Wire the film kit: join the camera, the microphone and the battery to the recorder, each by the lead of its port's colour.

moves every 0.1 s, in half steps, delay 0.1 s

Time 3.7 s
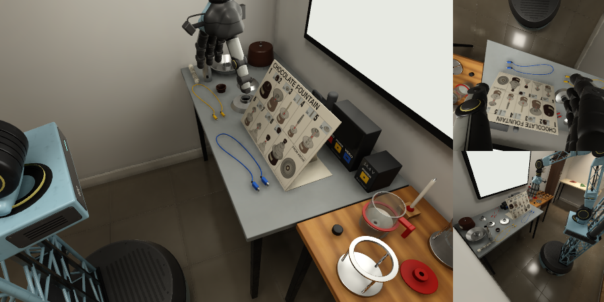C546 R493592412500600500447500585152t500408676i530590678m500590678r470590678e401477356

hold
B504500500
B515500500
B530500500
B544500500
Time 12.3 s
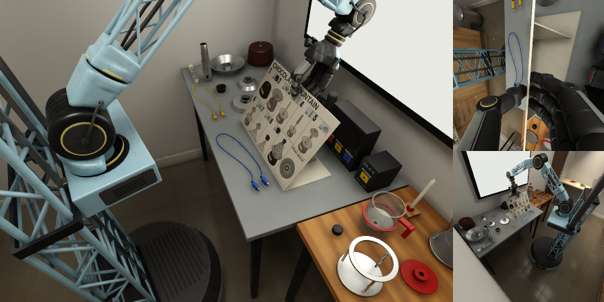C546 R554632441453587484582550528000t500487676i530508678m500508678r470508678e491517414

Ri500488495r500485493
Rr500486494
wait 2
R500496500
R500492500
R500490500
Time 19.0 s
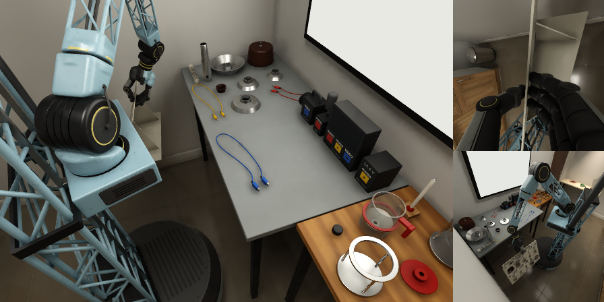C546 R376686516451586490585550517000t500487676i530508678m500507678r470507678e427527470

R500614500
R500616500
R502614501
R502614501
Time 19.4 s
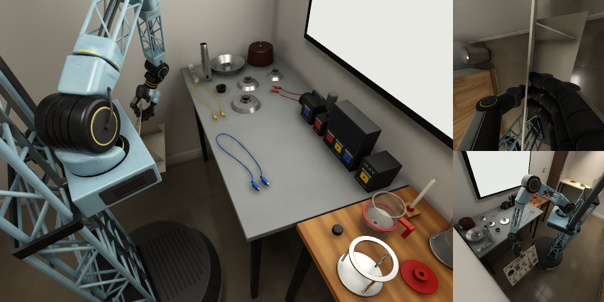C546 R376713516451586490585550517000t500487676i530508678m500507678r470507678e431547480

R502614501
R500616500
R500614500
R500614500502502501500
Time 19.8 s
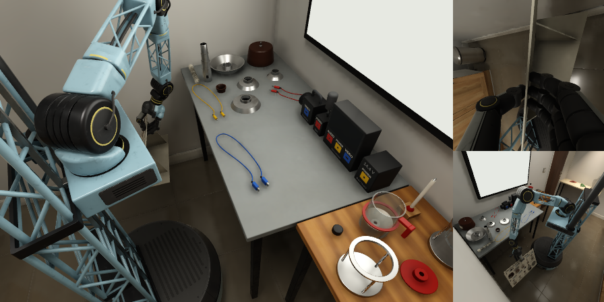C546 R376735516451586489585550517000t500487676i530508678m500507678r470507678e433569487

R502614501
R502616501
R502614501
R500608500
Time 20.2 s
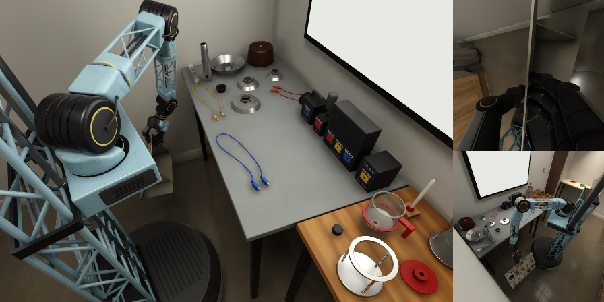C546 R376761516450586490585551517000t500487676i530508678m500507678r470507678e434592490

R500594500
R500576500
R502544501
R502516501
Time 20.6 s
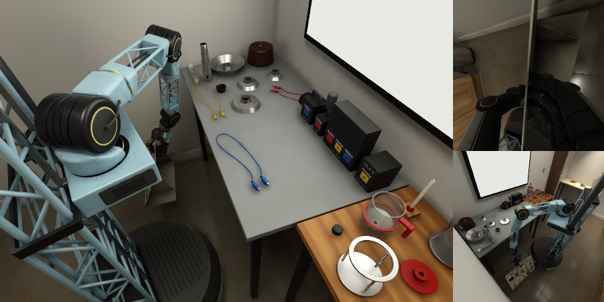C546 R376778516451586490585550517000t500487676i530508678m500507678r470507678e433608490

hold
Ri500487495r500488495
hold
hold
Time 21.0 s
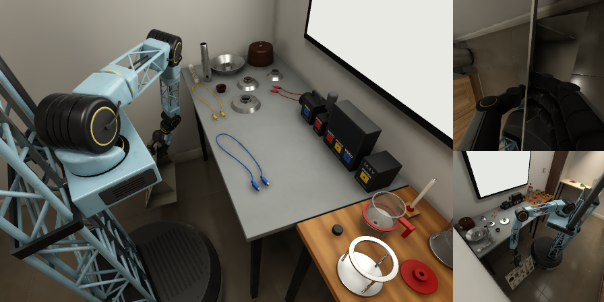C546 R376778516451586490585550517000t500487676i530508678m500507678r470507678e433608490

hold
R500496500
hold
hold
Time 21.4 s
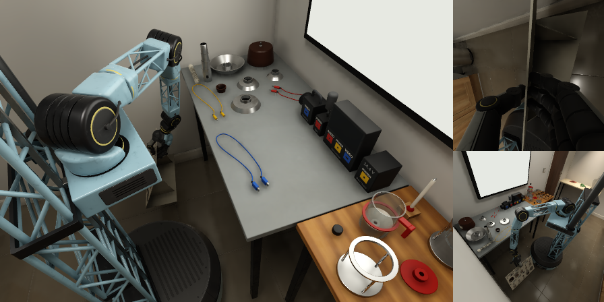C546 R376778516451587490585550517000t500487676i530508678m500507678r470507678e433608490

hold
R501502498
R501514498e495512501
R500530500e495530501
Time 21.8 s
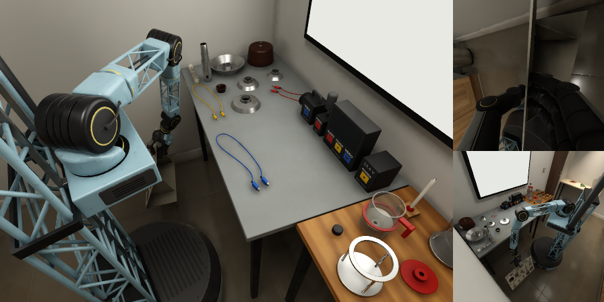C546 R376778516451587490585550517000t500487676i530508678m500507678r470507678e432609490

R500546500e497544501
R502554501e503554499
R501556498e503558499
R500552500e503554499
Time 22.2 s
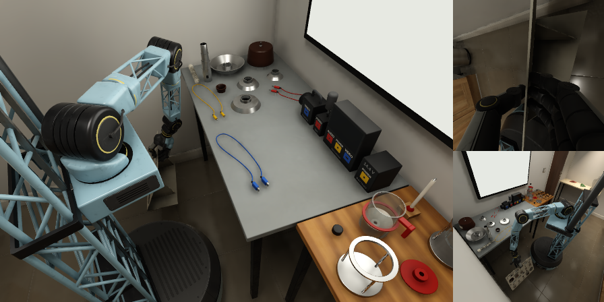C546 R376788516451587490585550517000t500487676i530508678m500507678r470507678e432619490

R500546500e503548499
R500542500e503544499
R500536500e504538500
R500524500e504526500
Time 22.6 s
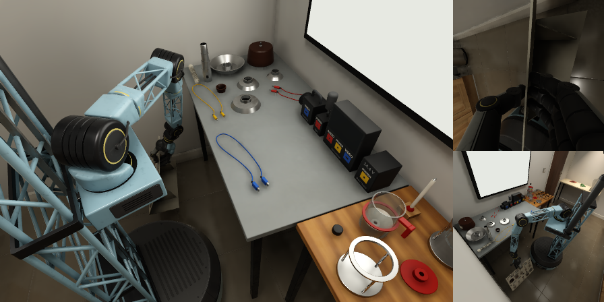C546 R376798516451587490585550517000t500487676i530508678m500507678r470507678e432629490

R500510500e504512500
Re503500499
hold
hold
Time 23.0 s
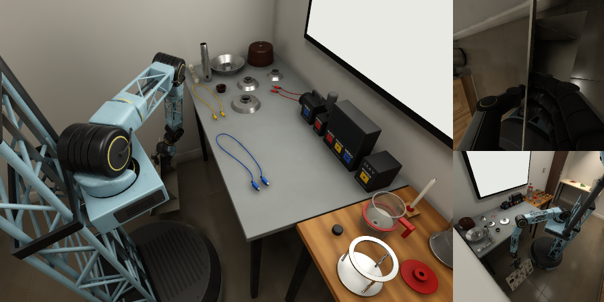C546 R376800516451587490585550517000t500487676i530508678m500507678r470507678e432630490

hold
hold
R501502498
R502506497
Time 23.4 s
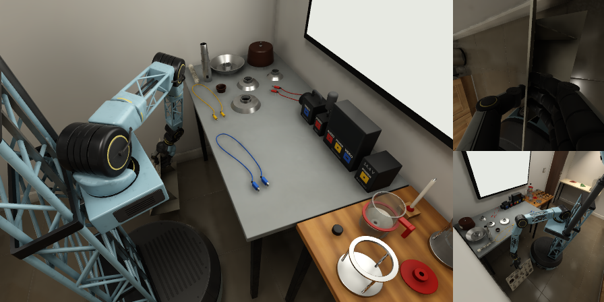C546 R376800516451587490585550517000t500487676i530508678m500507678r470507678e432630490

R502510497
R501510498
R500512500
R500510500
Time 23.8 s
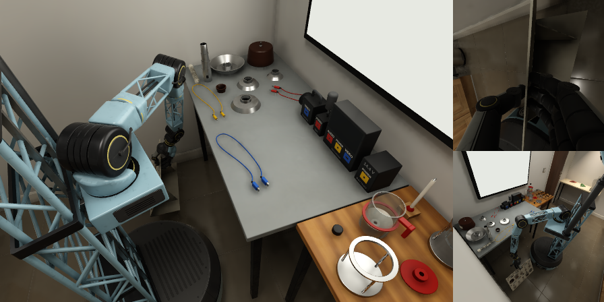C546 R376803515451586490585550517000t500487676i530508678m500507678r470507678e432633489

R502510501
R502510501
R500512500
R499510497500500500500
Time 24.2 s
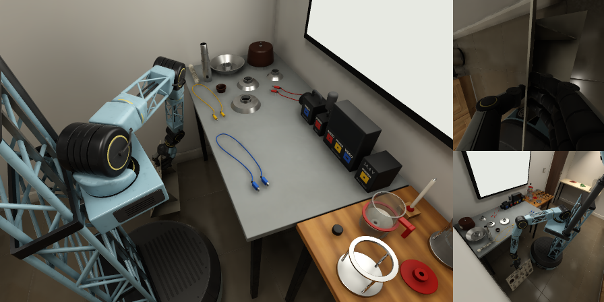C546 R377805516451587490585550517000t500487676i530508678m500507678r470507678e432635489

R501510498
R502510501
R502510501
R500510500
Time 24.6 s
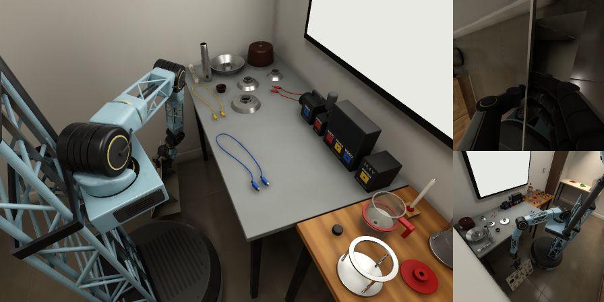C546 R377808515451587490585550517000t500487676i530508678m500507678r470507678e431638489

R500510500
R500512500
R500510500
R500510500
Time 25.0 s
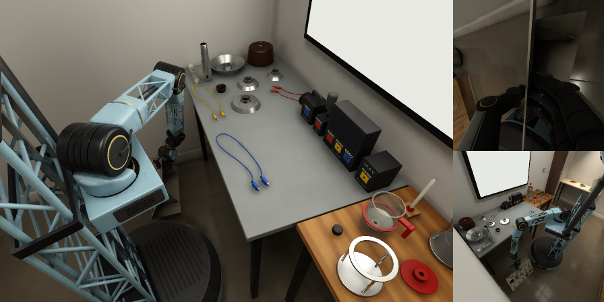C546 R377811515451587490585550517000t500487676i530508678m500507678r470507678e431640489

R500510500
R500510500
R500510500
R500510500
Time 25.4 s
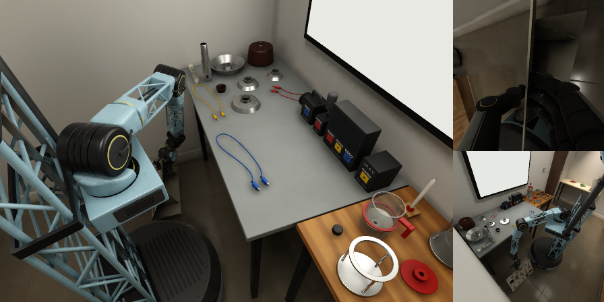C546 R376813515451587490585550517000t500487676i530508678m500507678r470507678e430643488

R501512498i500487494m500487495
R501510498
R502510501
R502510501
